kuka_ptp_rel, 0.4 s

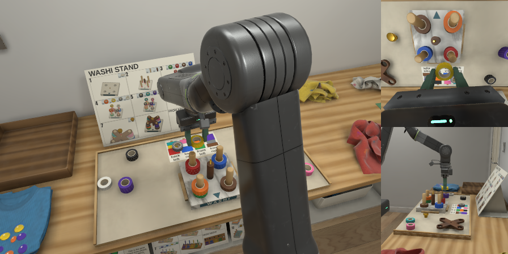R joints -11 36 81 0 62 6, 575 32 152, 1 0 -100, -8 100 0, 43. Torso joints 428. Base. Camera 19 176 741, 72 -16 -68, -25 -97 -3

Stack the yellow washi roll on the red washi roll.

PTP_REL {A1 -2.47, A2 -1.58, A3 3.59, A4 0.00, A5 -1.99, A6 2.46}
GRIP(36.9)
